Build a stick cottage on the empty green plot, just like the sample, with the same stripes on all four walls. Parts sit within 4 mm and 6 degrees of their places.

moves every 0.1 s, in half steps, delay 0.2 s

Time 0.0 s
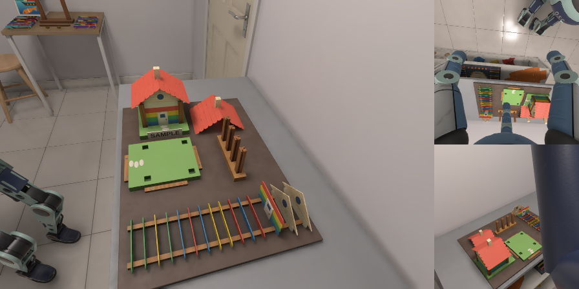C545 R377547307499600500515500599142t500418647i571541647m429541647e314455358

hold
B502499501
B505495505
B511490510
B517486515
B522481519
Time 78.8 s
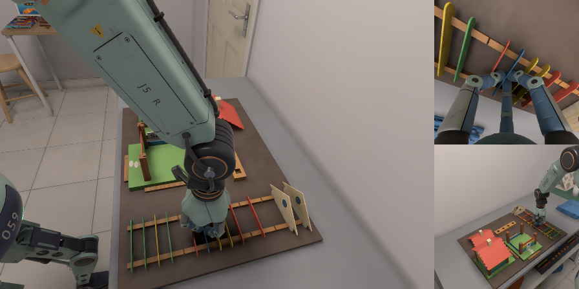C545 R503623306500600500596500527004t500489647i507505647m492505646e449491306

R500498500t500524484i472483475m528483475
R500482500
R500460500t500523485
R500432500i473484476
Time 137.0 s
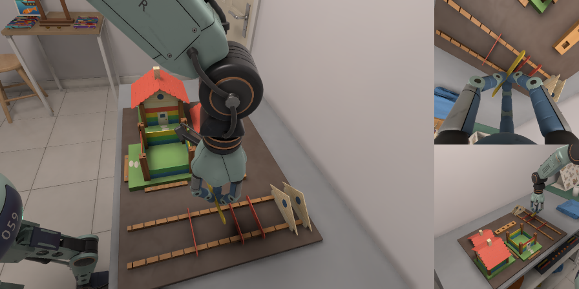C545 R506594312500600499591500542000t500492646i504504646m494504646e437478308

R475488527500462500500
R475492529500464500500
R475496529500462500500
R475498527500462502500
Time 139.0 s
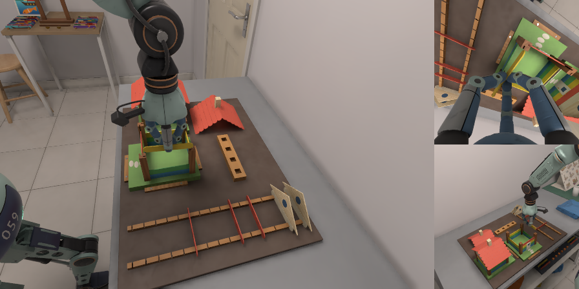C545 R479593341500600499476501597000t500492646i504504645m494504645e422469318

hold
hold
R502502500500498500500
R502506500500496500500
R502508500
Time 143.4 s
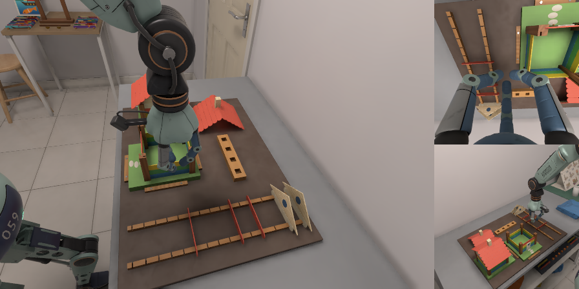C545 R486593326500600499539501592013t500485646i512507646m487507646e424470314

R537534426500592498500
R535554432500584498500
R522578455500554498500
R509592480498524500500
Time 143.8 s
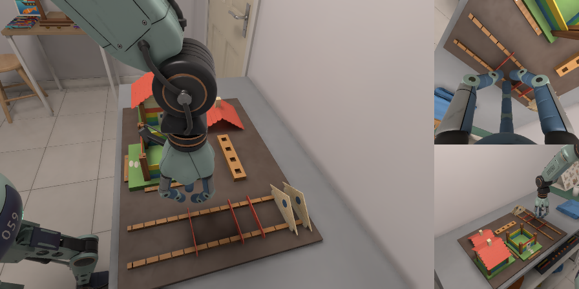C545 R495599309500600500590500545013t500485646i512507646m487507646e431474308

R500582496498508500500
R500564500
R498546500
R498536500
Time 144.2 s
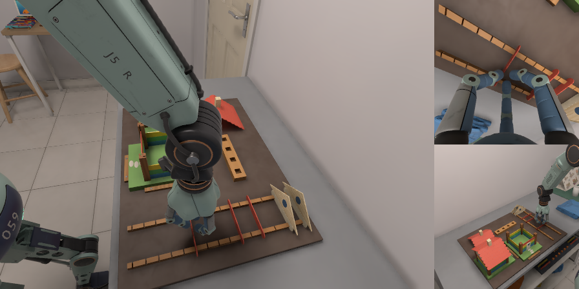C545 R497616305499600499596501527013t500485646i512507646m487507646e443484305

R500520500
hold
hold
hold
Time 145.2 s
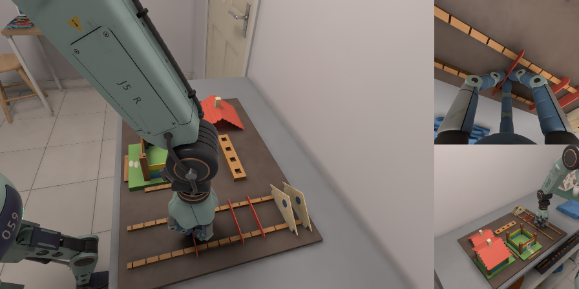C545 R497623305500600499596500527006t500489646i510506646m491506647e447488306

Ri496497500m499500499
Rt500511495i489493493m513492492
Rt500520489i479487482m524486483
Rt500526483i472483473m531482474
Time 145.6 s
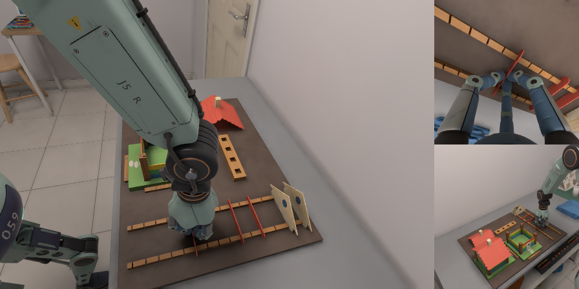C545 R497623305500600499596500527004t500488647i507504647m492505647e447488306

R500490500t500524484
R500470500i473484475
R500442500
R500416500
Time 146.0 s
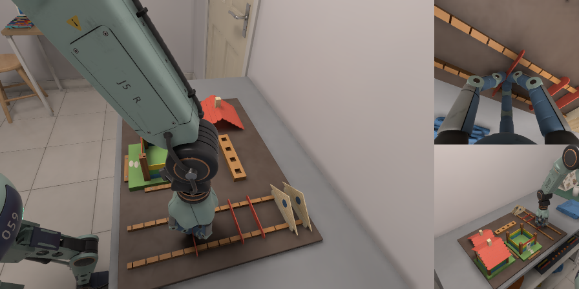C545 R497622305500600499596500527000t500491646i505503646m495503645e446488306

R498402508500496500500
R491400520500488500500
R486420533500478500500
R482446547500468502500
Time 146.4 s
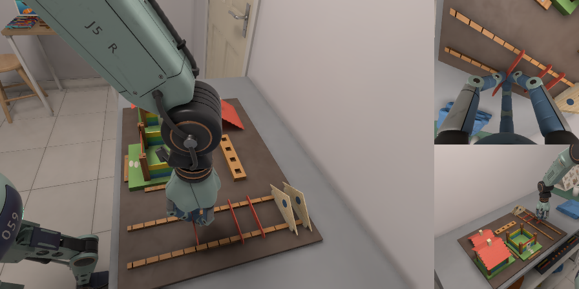C545 R497605306500600499596500528000t500491646i505503646m495503645e437478306

R479470555500462502500
R479484557500462502500
R477494557500462500500
R477498557500462500500
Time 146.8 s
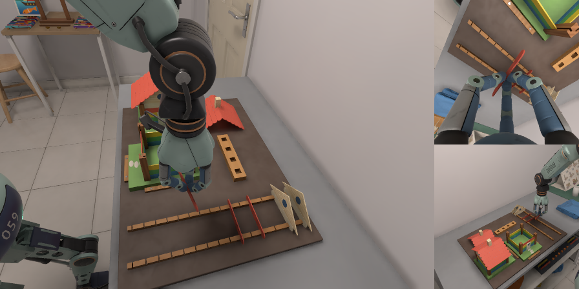C545 R493592315500600499587500549000t500491646i505503646m495503645e428471309

R477500557500462500500
R477502557500462502500
R477502557500462502500
R477502557502462500500
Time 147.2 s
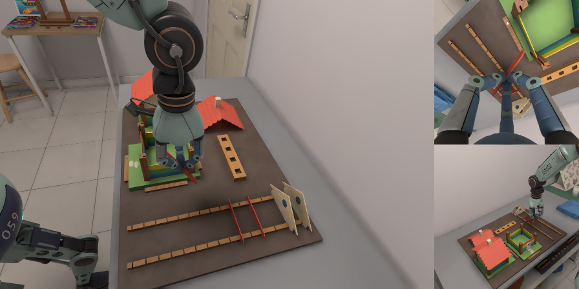C545 R488591327501600499570501572000t500491646i505503646m495503645e425470313

R477500555502462500500
R477500555500462502500
R477500557500462502500
R477502557500462500500
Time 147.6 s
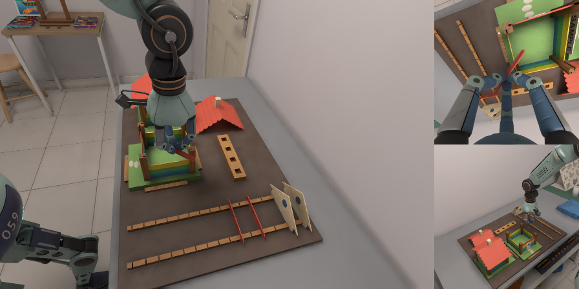C545 R483592340501600499546501589000t500491646i505503646m495503645e423469318

R477502557500462500500
R475500557500462500500
R477500557502464500500
R477502555502464502500
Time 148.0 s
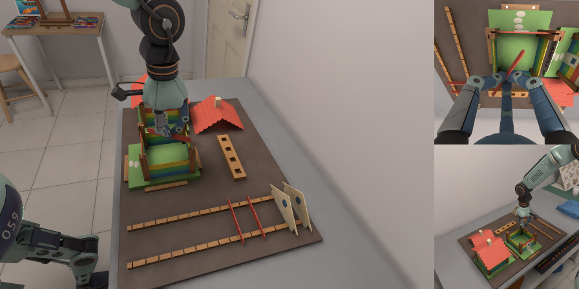C545 R478592352500600498519502598000t500491646i505503646m495503645e421470323

R477502557500462502500
R477502557500462500500
R480510549500468500500
R487522531500478500500
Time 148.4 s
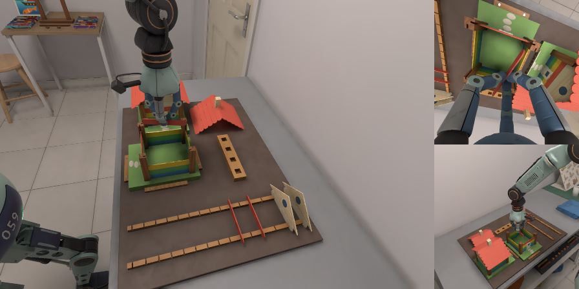C545 R473592364500600498491502600000t500491646i505503646m495503645e420471328

R493524516502488500500
R498512506
hold
hold
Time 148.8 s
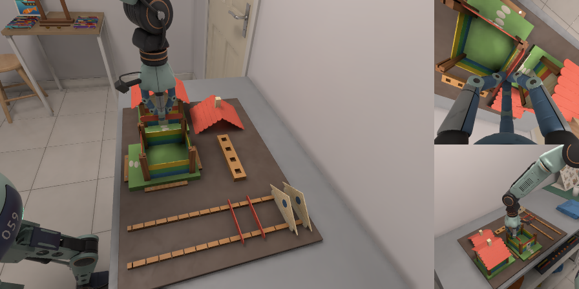C545 R470596372501600498473502596000t500491646i505503646m495503645e421473332

R500504500500500500500
R502506502
R502508502
R500508502
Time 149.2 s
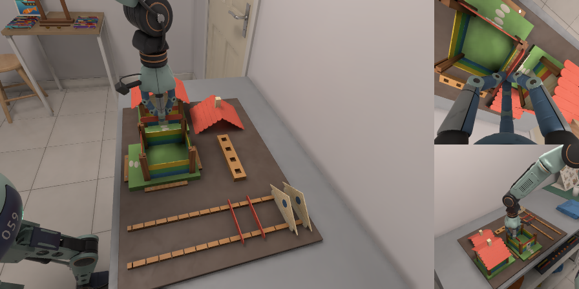C545 R470596372500600499473501596000t500491646i505503646m495503645e421473332

R500508502
R500508500
R500506500
hold
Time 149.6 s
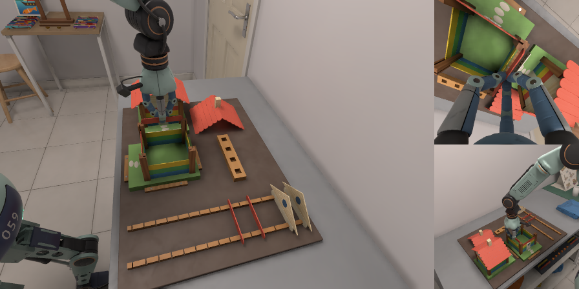C545 R470598373500600499473501596000t500491646i505503646m495503645e422474333

hold
hold
R500518500
R500536498
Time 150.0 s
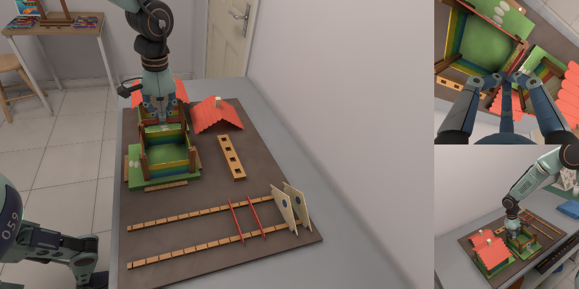C545 R470599373500600499473501596000t500491646i505503646m495503645e422474333

R500536500
R500526500
R498514500
hold
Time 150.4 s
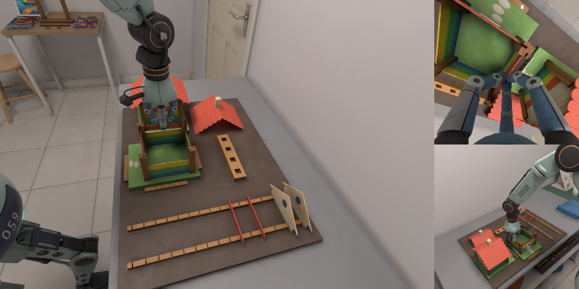C545 R470605373500600499473501596000t500491646i505503646m495503645e425477335

R500500500
hold
Rt500518489i479487483m522487483
Rt500506497i492495495m508495495
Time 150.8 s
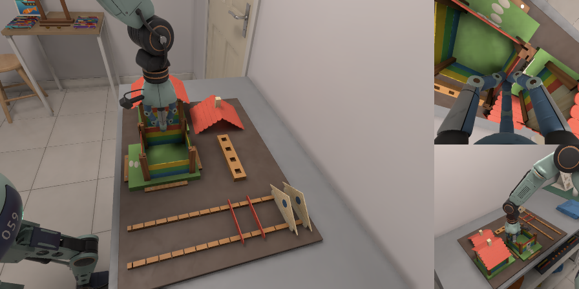C545 R470606373500600499473501596000t500491646i505503646m495503645e426478336

Rt500499500i501500500m499500500
Rt500497500i502501500m497501500
Rt500496500i504502500m496502500
hold
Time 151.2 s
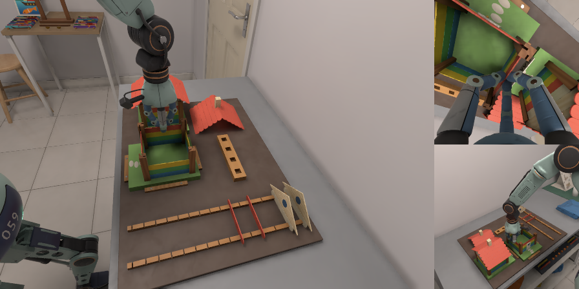C545 R470606373501600499473501596001t500489646i507504646m494504646e426478336

hold
Ri503502500m497501500
Ri503502500m497501500
Rt500499500
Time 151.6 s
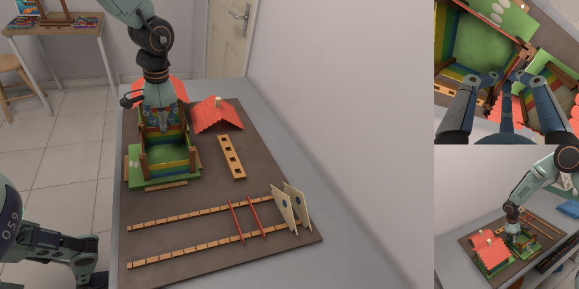C545 R470606373500600499473501596009t500486646i510506646m490506646e426478336

Rm498501501
hold
hold
R500474500i501500500
R502448498500502500500
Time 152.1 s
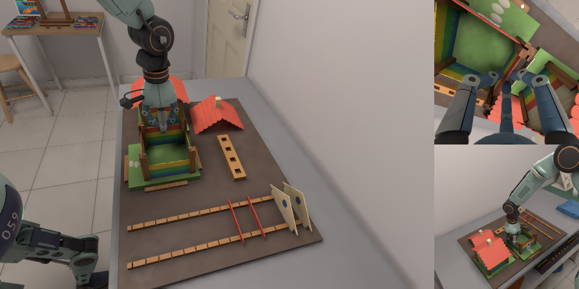C545 R470606373500600499473501596013t500485646i512508646m487507646e426478336

R515436485500510500500
R535442470500524500500
R562464447500542500500
R583490428500556500500
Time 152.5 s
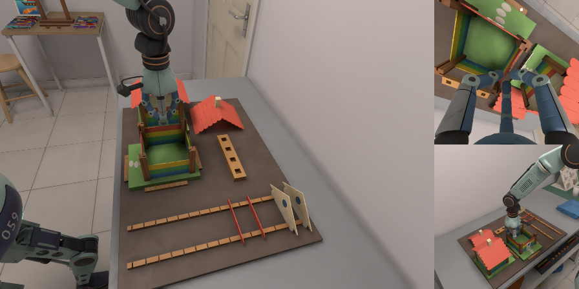C545 R472595370501600499478501598014t500485646i513508646m487507647e422474332

R592502418500564500500
R592506418500564500500
R592504418500564500500
R592504420500564498500
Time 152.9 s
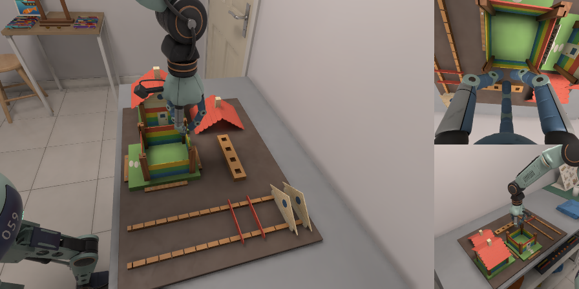C545 R490593355500600499521501598014t500485646i513508646m487507647e427475326

R592504418500564498500
R590504420500562498500
R592506420498564498500
R592510420498564500500
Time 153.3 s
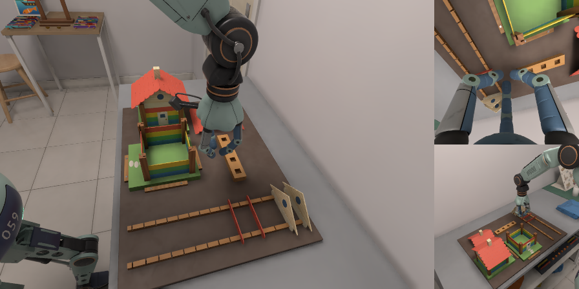C545 R510594337500600500564500577014t500485646i513508646m487507647e438482319

R588526422500560500500
R577546431500554498500
R552574452500538498500
R525596477500518498500
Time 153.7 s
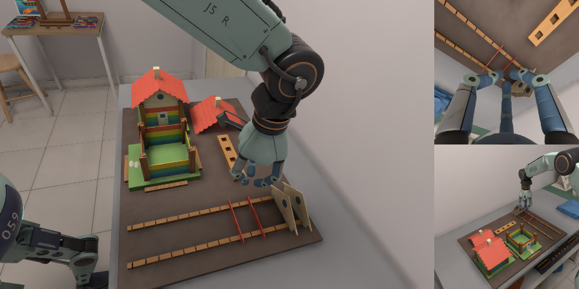C545 R529598320499600500592501540014t500485646i513508646m487507647e450494312

R508590494
R502568502
R498550502
R498540500
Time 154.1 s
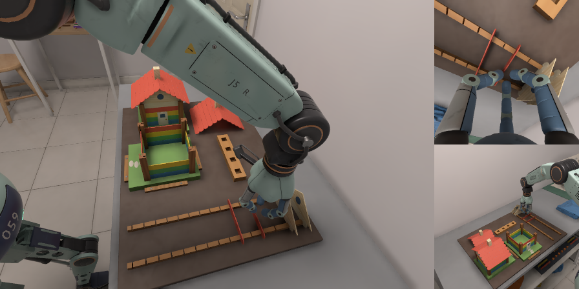C545 R534616315499600500596501527014t500485646i513508646m487507647e459509309

R500522500
hold
hold
hold
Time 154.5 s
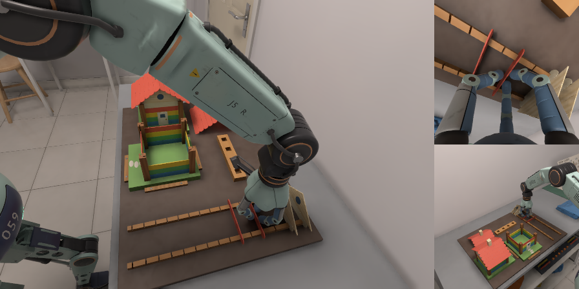C545 R534623315500600500596500527014t500485646i513508646m487507647e461513310

Rt500504500i496498500m504498500
hold
Rt500504500i496498500m505498500
Rt500504500i496498500m505497500
Rt500504500i496498500m505497500
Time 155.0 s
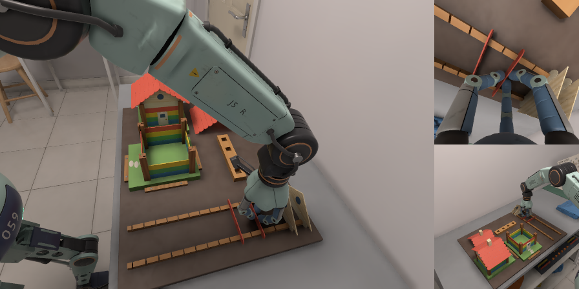C545 R534623315500600500596500528007t500488646i510506646m490506647e461513310

Rt500499500i496497500m501499500
Ri495497500
Rt500507497i494496496m508495495
Rt500517491i483489486m520488486
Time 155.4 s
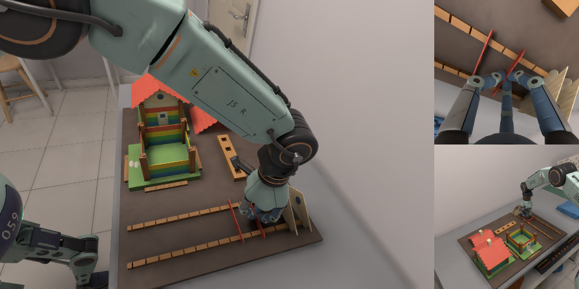C545 R534623315500600500596500528003t500489647i507505647m493505648e461513310

Rt500525485i474484476m529483475
R500490500t500525484i472483474m530482473
R500470500
R500442500
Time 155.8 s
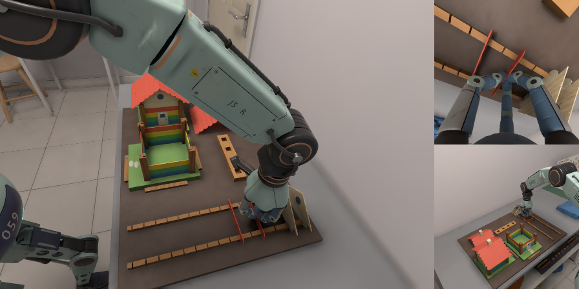C545 R534623315500600500596500528000t500492646i505504646m495504646e461513310

R500416500
R494402506
R485398515
R468414533
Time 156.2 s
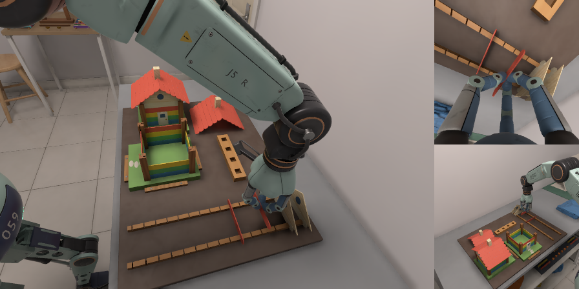C545 R534605316500600500596500528000t500492646i505504646m495504646e456503310

R447438556
R431468571
R426488577
R424498577
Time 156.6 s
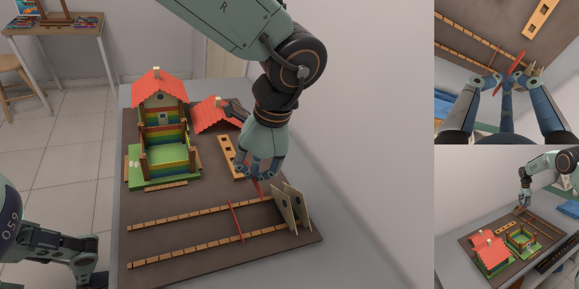C545 R523592327501600500596500527000t500492646i505504646m495504646e446489314

R424502577500500502500
R424502579
R422502579
R427502575500500502500
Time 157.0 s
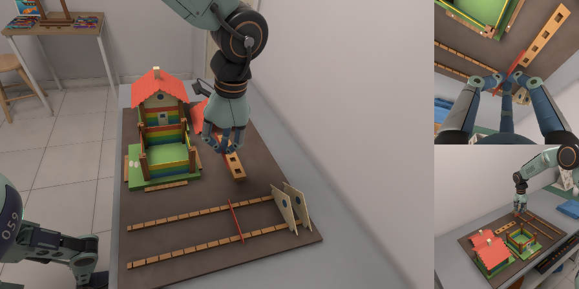C545 R509592342500600499596500528000t500492646i505504646m495504646e439483319

R429502575
R441510561
R464524536
R485526515
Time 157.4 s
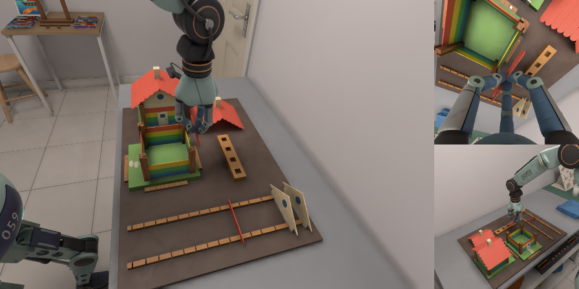C545 R493592358500600499596500528000t500492646i505504646m495504646e431478326

R496514504
hold
hold
hold
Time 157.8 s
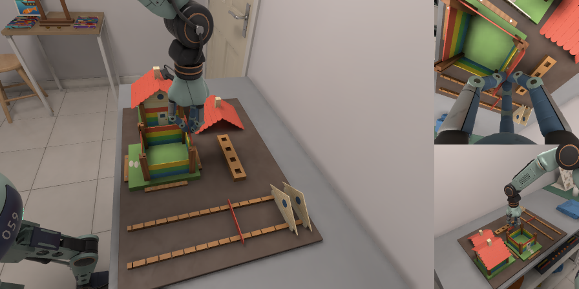C545 R490596361500600499596501527000t500492646i505504646m495504646e431478329

R502502500
R502506500
R500506500
R500506500
R500508500
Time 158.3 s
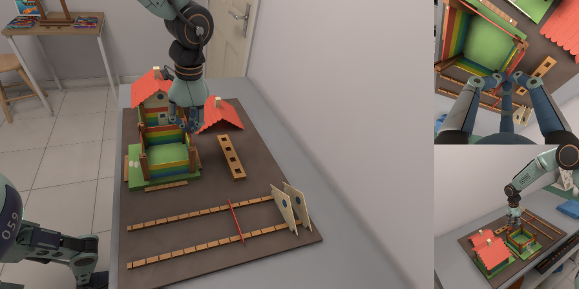C545 R490597361499600499596501528000t500492646i505504646m495504646e431479329

R500510500
hold
R500502500
hold
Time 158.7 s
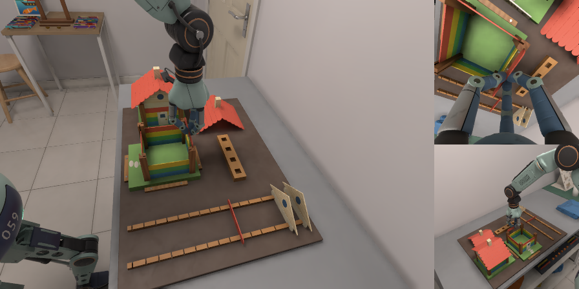C545 R490598361500600499596501528000t500492646i505504646m495504646e432479329

hold
R500518500
R500536500
R500538500
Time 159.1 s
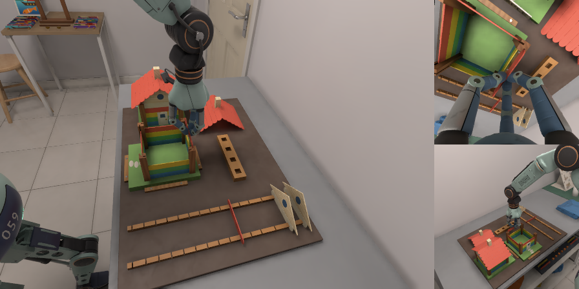C545 R490599361500600499596501528000t500492646i505504646m495504646e432479329

R500526500
R500512500
hold
hold
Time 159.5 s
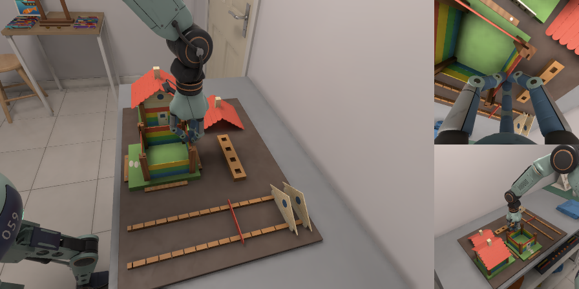C545 R490606361499600499596501528000t500492646i505504646m495504646e435483331

hold
Rt500518489i479487483m523486482
Rt500506497i492495495m509495495
Rt500499500i501500500m499500500
Rt500497500i502501500m497501500
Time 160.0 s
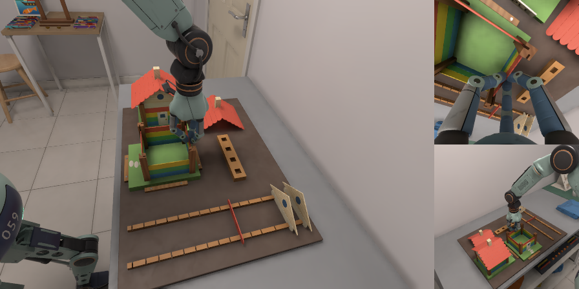C545 R490606361499600499596501528000t500492646i505504646m495504646e435483331

Rt500496499i504502499m496502499
Rt500495500i505502500m495503500
Rt500495500m495502500
Rt500498501i504501501
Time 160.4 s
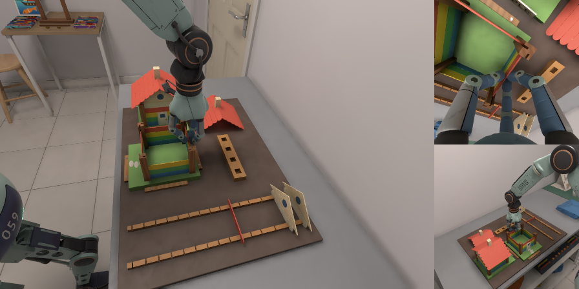C545 R490606361499600499596501528006t500487646i508506645m492506646e435483331

hold
Rt500501500
hold
hold
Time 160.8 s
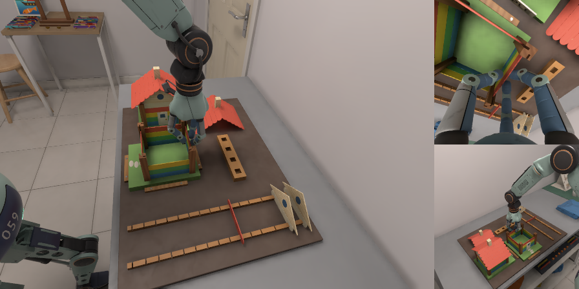C545 R490606361499600499596501528013t500485647i513507646m487507646e435483331

R500476500
R502450496
R511438480
R526442461
R545466432
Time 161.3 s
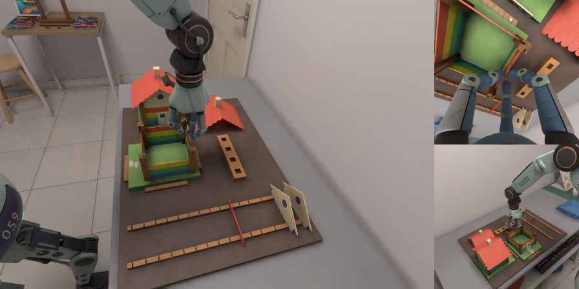C545 R490599360500600499596501528013t500485646i513507646m487507646e433480329

R560492411
R567506401
R567506397
R565508397
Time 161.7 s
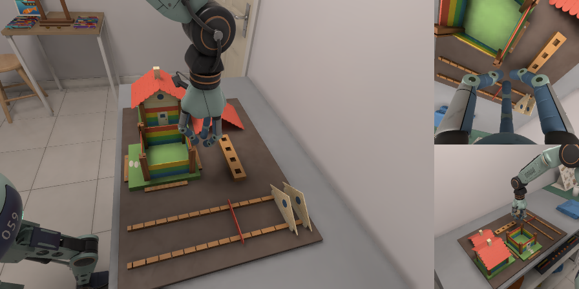C545 R501593345499600500596501527013t500485646i513507646m487507646e434479322

R565510401
R564528403
R556550414
R537578446
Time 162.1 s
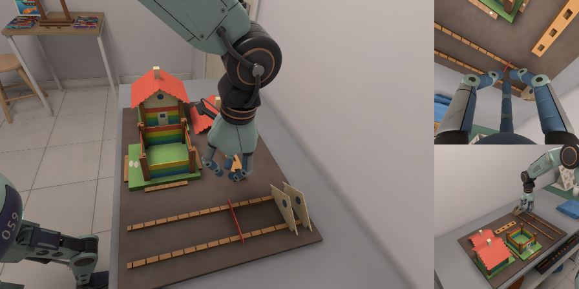C545 R515595322499600500596501528013t500485646i513507646m487507646e442484313

R517596475
R504588492
R500570500500500496500
R498552502
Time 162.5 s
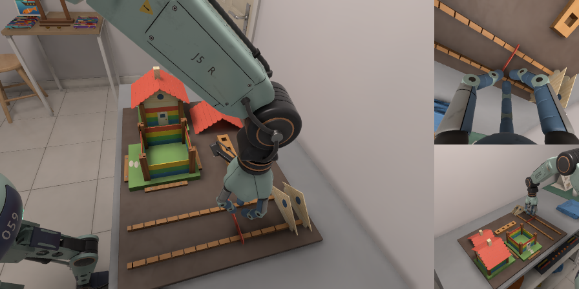C545 R522614312499600499596502528013t500485646i513507646m487507646e454498308

R500538502
R500520500
hold
hold
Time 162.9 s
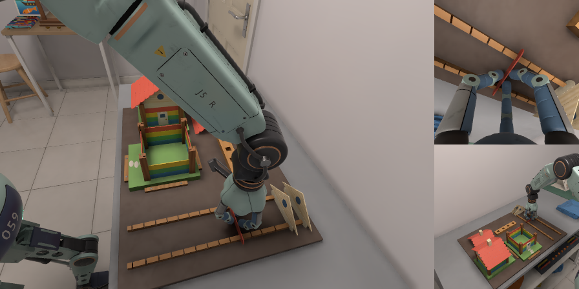C545 R522623312500600500596500528013t500485646i513507646m487507646e456503308

R500500502
hold
hold
Rt500505500i496498500m504498500
